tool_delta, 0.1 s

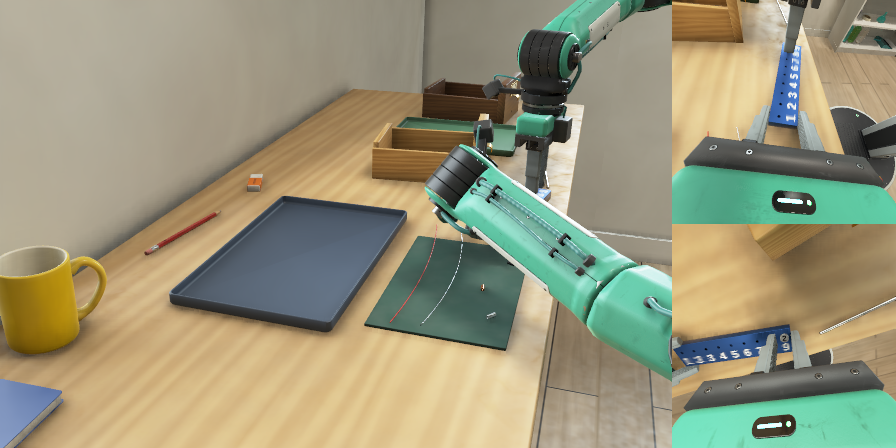R 323 406 1113, 0 100 0, 52 0 85, 20. L 242 415 971, 44 55 71, 85 0 -52, 40. Camera 1233, 0 39 92, 100 1 0

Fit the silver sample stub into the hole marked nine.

R500500498500500500506 L500500500500500500490
